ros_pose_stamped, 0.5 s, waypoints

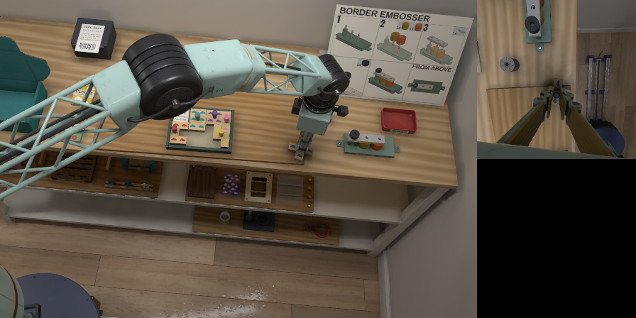R 355 -987 60, 0 0 -100, -93 38 0, 15. Base. Camera -320 -619 1375, 44 -11 -89, -14 -99 5
pose: {position: {x: 0.3553, y: -0.9869, z: 0.0601}, orientation: {x: 0.558, y: -0.830, z: -0.002, w: 0.000}}
gripper: {position: 0.0153}
base: {forward: 0.0000, left: 0.0000, turn_left: 0.000}

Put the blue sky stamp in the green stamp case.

pose: {position: {x: 0.3560, y: -0.9820, z: 0.0851}, orientation: {x: 0.558, y: -0.830, z: 0.000, w: 0.001}}
gripper: {position: 0.0082}
base: {forward: 0.0000, left: -0.0002, turn_left: 0.000}
